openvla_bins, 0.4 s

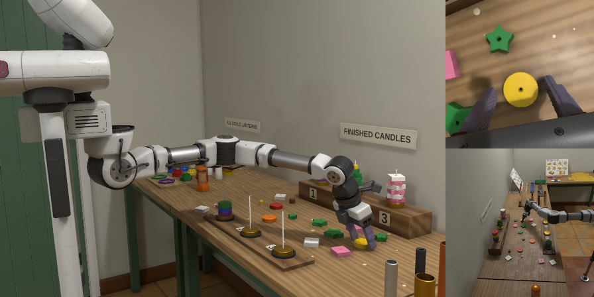R 396 257 1183, 38 88 28, 34 14 -93, 68. Base. Camera 483, -3 -99 -17

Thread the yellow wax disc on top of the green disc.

128 130 128 129 128 128 95 128 128 128
